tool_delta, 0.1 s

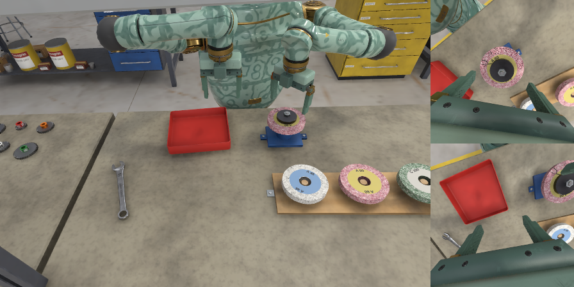R -7 458 671, 0 100 1, 100 0 -7, 85. L 202 517 689, 0 100 0, 68 0 -73, 110. Base. Camera 678, -4 71 71, 100 6 0

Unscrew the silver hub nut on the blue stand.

R500500500 L500500501500500503500 B500500500
